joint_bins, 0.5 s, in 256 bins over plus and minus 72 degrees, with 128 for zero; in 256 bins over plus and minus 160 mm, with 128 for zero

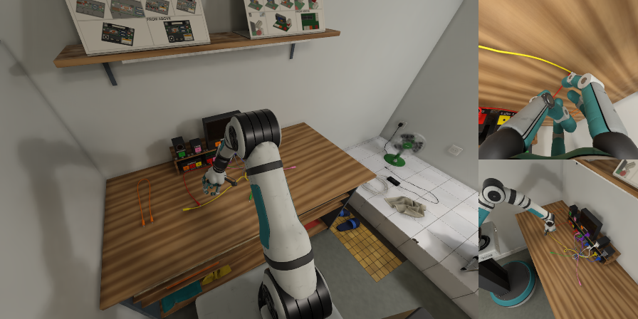R joints 4 41 100 31 41 -106, 625 43 98, 7 34 -94, 20 92 34, 36, tips 0 28 100, 22 -6 147, 15 20 147, -14 20 146, -21 -7 147. Torso joints 714. Base. Camera 19 152 866, 67 -30 -68, -41 -91 0

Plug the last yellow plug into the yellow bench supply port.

128 128 128 128 128 128 57 128 128 128 128 128 128 128 128 128 128 128 128 128 128 128 128 125 219 128
